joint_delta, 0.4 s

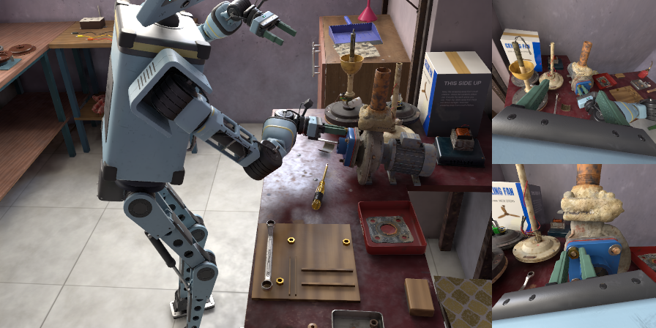R joints 59 6 -71 77 -41 -86 -104, 610 -74 902, 91 -38 -15, -34 -91 26, 21. L joints 65 55 -28 130 -110 57 14, 491 167 1180, 64 -67 -39, -72 -69 0, 90. Torso joints 473. Base. Camera -49 -1456 1773, 18 82 -55, 97 -25 -6

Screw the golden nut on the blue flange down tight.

R471488546498462520680494 L501499499500499501501500 B500500500
